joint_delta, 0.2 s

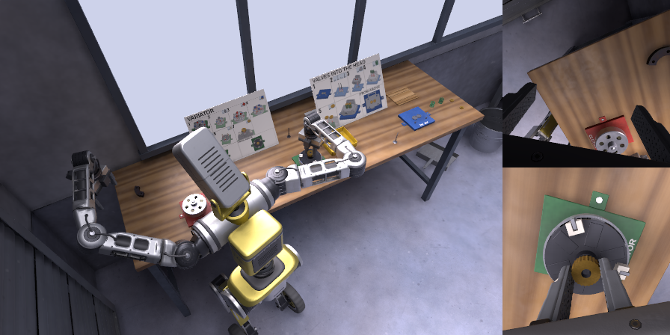R joints 85 126 -84 116 -86 90 69, 174 -544 89, 0 0 -100, -98 -20 0, 30. L joints 132 46 -113 77 -65 104 -114, 471 308 287, 0 0 -100, 60 -80 0, 110. Torso joints 345. Base. Camera -576 327 1371, 53 -36 -77, -65 -75 -9

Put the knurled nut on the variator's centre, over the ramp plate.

R494501502499503496784490 L500501500501500500501500 B500500500
